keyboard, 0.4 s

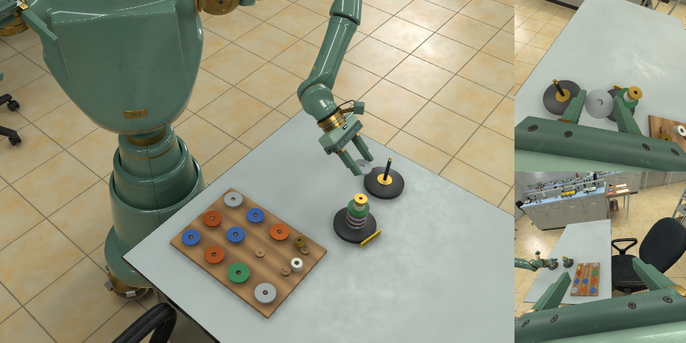R -394 525 738, 75 48 -46, -51 -4 -86, 110. L 263 963 892, 59 67 -46, -61 0 -79, 49. Base. Camera 1106, 0 74 67, 100 0 0

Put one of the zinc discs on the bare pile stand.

L> d64 f5 w46 q10 x10
